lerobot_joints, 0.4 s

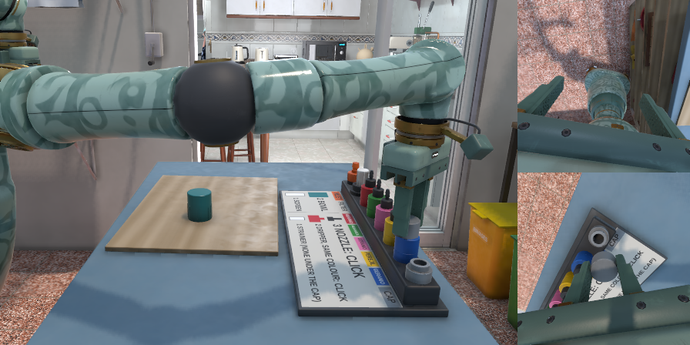R joints 74 103 -63 59 -123 115 36, 251 -764 129, 1 1 -100, -90 43 -1, 35. L joints 128 35 -94 108 153 -115 111, 440 130 231, 0 0 -100, 0 -100 0, 110. Torso joints 267. Base. Camera -382 -745 384, 91 30 -30, 32 -95 1
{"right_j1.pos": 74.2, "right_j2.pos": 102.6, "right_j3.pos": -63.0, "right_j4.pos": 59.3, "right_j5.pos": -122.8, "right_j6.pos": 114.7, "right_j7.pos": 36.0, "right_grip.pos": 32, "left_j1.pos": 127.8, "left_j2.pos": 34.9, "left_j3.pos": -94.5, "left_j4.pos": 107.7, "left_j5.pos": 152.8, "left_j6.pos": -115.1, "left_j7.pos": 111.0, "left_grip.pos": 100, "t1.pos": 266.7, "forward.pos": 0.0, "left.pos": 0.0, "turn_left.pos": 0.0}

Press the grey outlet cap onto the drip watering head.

{"right_j1.pos": 72.7, "right_j2.pos": 98.9, "right_j3.pos": -62.4, "right_j4.pos": 49.3, "right_j5.pos": -123.1, "right_j6.pos": 113.1, "right_j7.pos": 31.6, "right_grip.pos": 24, "left_j1.pos": 127.8, "left_j2.pos": 34.9, "left_j3.pos": -94.5, "left_j4.pos": 107.7, "left_j5.pos": 152.9, "left_j6.pos": -115.1, "left_j7.pos": 111.0, "left_grip.pos": 100, "t1.pos": 266.6, "forward.pos": 0.1, "left.pos": 0.0, "turn_left.pos": 0.0}
